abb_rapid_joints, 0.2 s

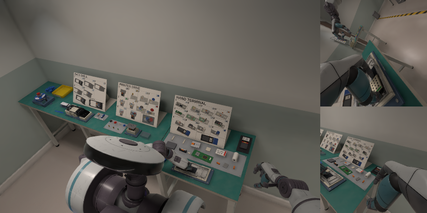R joints 72 95 -68 123 100 -23 7, 554 -377 175, 3 40 -92, 95 26 15, 32, tips 21 22 153, 22 94 154, 9 55 92. L joints 54 47 -55 126 48 -55 -36, 560 45 33, 47 0 -88, 2 100 1, 32, tips 21 -22 153, 22 -94 155, 9 -55 90. Torso joints 475. Base. Camera -170 -356 1259, 63 44 -64, 47 -87 -13
T_ROB_R: MoveAbsJ [71.8,95.2,-68.0,123.0,99.5,-22.9,7.3], vmax, fine, tool0;
T_ROB_R: g_MoveTo 32.0;
T_ROB_R: Set_thumb [21.3,21.9,153.2];
T_ROB_R: Set_index [21.6,94.1,154.4];
T_ROB_R: Set_middle [8.7,54.5,92.4];
T_ROB_L: MoveAbsJ [54.2,46.8,-55.2,126.0,48.1,-55.0,-36.1], vmax, fine, tool0;
T_ROB_L: g_MoveTo 31.7;
T_ROB_L: Set_thumb [20.9,-22.3,152.9];
T_ROB_L: Set_index [21.7,-94.3,154.6];
T_ROB_L: Set_middle [8.6,-54.5,90.3];
Set_torso [474.8];
Set_base [0.0,0.0,0.0];

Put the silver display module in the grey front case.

T_ROB_R: MoveAbsJ [71.8,95.2,-68.0,122.9,99.7,-22.9,7.2], vmax, fine, tool0;
T_ROB_R: g_MoveTo 31.3;
T_ROB_R: Set_thumb [21.4,21.3,153.2];
T_ROB_R: Set_index [21.2,93.5,154.3];
T_ROB_R: Set_middle [8.7,54.6,92.5];
T_ROB_L: MoveAbsJ [57.7,43.6,-57.5,126.8,43.8,-65.3,-33.4], vmax, fine, tool0;
T_ROB_L: g_MoveTo 31.9;
T_ROB_L: Set_thumb [21.0,-22.6,153.0];
T_ROB_L: Set_index [21.8,-94.3,154.6];
T_ROB_L: Set_middle [8.6,-54.5,91.9];
Set_base [-0.1,0.1,0.0];
